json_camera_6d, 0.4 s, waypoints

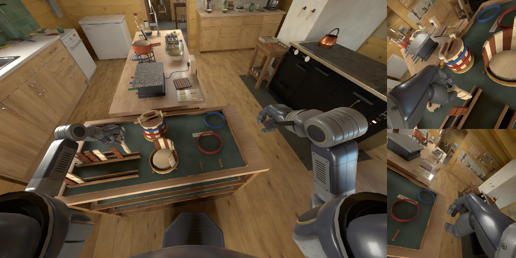R 270 -15 500, 0 44 90, 1 -90 44, 23, tips 15 28 124, 24 66 125, 7 66 125, -10 40 66, -22 39 59. L -387 64 689, 0 63 78, -31 74 -60, 5, tips 15 -37 124, 24 -55 126, 7 -57 125, -9 -40 59, -21 -40 53. Base. Head 0 52. Camera 771, 0 -62 -78
{"right": {"position": [0.270, -0.015, 0.500], "rotation": [-1.000, -0.008, 0.000, 0.007, -0.899, 0.439], "gripper": 0.023, "thumb": [0.015, 0.028, 0.124], "index": [0.024, 0.066, 0.125], "middle": [0.007, 0.066, 0.125], "ring": [-0.010, 0.040, 0.066], "little": [-0.022, 0.039, 0.059]}, "left": {"position": [-0.387, 0.064, 0.689], "rotation": [0.950, 0.243, -0.196, -0.312, 0.740, -0.596], "gripper": 0.005, "thumb": [0.015, -0.037, 0.124], "index": [0.024, -0.055, 0.126], "middle": [0.007, -0.057, 0.125], "ring": [-0.009, -0.040, 0.059], "little": [-0.021, -0.040, 0.053]}, "base": [0.000, 0.000, 0.000], "head": [0.002, 0.900]}

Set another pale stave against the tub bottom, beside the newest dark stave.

{"right": {"position": [0.270, -0.015, 0.501], "rotation": [-1.000, -0.008, 0.000, 0.007, -0.898, 0.439], "gripper": 0.023, "thumb": [0.015, 0.028, 0.124], "index": [0.024, 0.066, 0.125], "middle": [0.007, 0.066, 0.125], "ring": [-0.010, 0.041, 0.065], "little": [-0.022, 0.039, 0.059]}, "left": {"position": [-0.343, 0.058, 0.694], "rotation": [0.639, 0.597, -0.485, -0.769, 0.497, -0.402], "gripper": 0.000, "thumb": [0.016, -0.049, 0.121], "index": [0.023, -0.048, 0.124], "middle": [0.006, -0.052, 0.122], "ring": [-0.010, -0.042, 0.056], "little": [-0.021, -0.042, 0.051]}, "base": [0.000, 0.000, 0.000], "head": [0.003, 0.900]}
